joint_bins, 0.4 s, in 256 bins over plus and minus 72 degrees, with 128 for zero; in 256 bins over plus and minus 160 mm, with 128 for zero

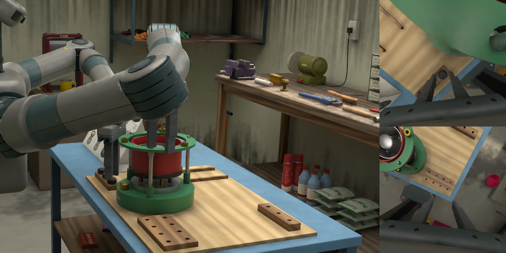R joints 126 58 -96 129 -60 98 -126, 414 -284 267, 0 0 -100, 30 -95 0, 60. L joints 105 41 -109 135 -88 76 -126, 430 171 59, 0 0 -100, -61 -79 0, 43. Torso joints 626. Base. Camera -115 -1632 646, 40 89 -22, 92 -40 4

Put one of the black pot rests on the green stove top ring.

128 128 128 128 128 128 128 120 125 128 127 128 125 127 129 39 128 128 128 128
